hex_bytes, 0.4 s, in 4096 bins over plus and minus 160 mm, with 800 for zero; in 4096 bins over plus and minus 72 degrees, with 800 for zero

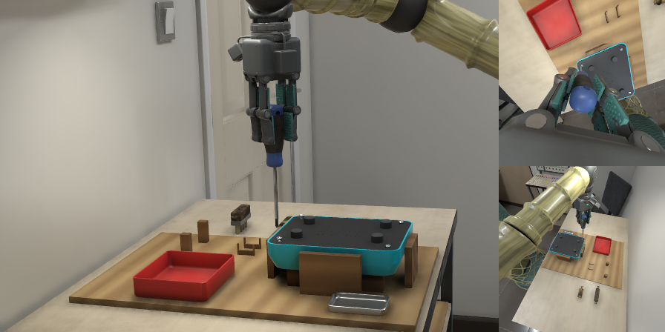R 31 213 1296, 0 100 0, 85 0 53, 31. Base. Camera 1339, -1 20 98, 100 4 0

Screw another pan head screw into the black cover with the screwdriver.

8028057E88068072DBFFF800800800
